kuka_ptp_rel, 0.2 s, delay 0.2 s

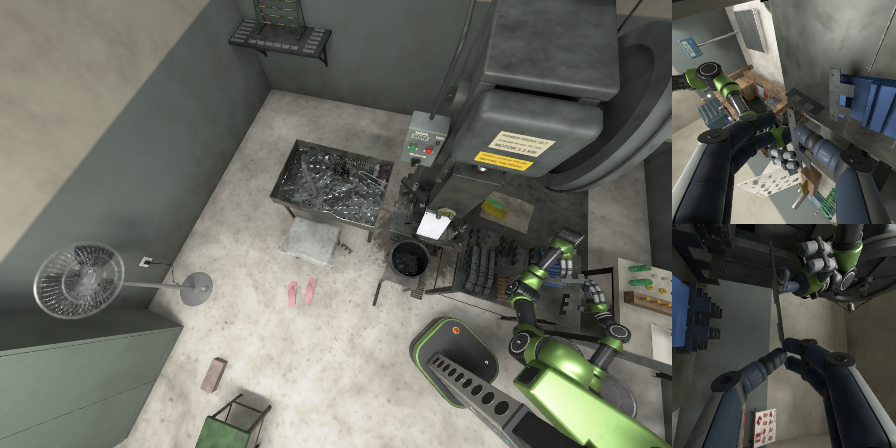R joints -9 17 83 49 -55 -72, 688 56 868, 44 87 22, -32 -8 94, 0, tips 0 -5 144, 12 7 146, -12 7 147. L joints 10 41 73 31 -107 -141, 638 176 889, -40 -73 -56, 71 14 -69, 20, tips 0 19 145, 12 -18 146, -12 -18 147. Torso joints 472. Base. Camera -281 757 2167, 15 31 -94, 76 -64 -9

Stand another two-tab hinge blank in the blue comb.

R: PTP_REL {A1 -0.53, A2 1.15, A3 -2.81, A4 8.69, A5 2.14, A6 -12.42}
L: PTP_REL {A1 1.47, A2 2.24, A3 -6.34, A4 5.74, A5 -0.68, A6 -0.85}
L: GRIP(20.0)
